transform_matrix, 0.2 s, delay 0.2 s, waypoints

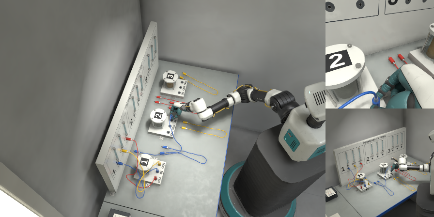R 472 -529 76, 52 12 -84, 15 -99 -5, 2, tips 16 35 124, 16 60 126, 7 45 62, -10 43 56, -22 42 51. Base. Camera 907 374 1762, -20 -49 -85, -92 40 -1
matrix: 0.841 0.146 0.522 0.472 0.098 -0.988 0.118 -0.529 0.533 -0.048 -0.845 0.076; gripper: 0.002; thumb: 0.016 0.035 0.124; index: 0.016 0.060 0.126; middle: 0.007 0.045 0.062; ring: -0.010 0.043 0.056; little: -0.022 0.042 0.051
base: 0.000 0.000 0.000

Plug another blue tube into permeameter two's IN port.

matrix: 0.841 0.146 0.522 0.473 0.099 -0.988 0.117 -0.529 0.533 -0.046 -0.845 0.075; gripper: 0.000; thumb: 0.018 0.048 0.120; index: 0.018 0.046 0.121; ring: -0.011 0.043 0.055; little: -0.021 0.040 0.051
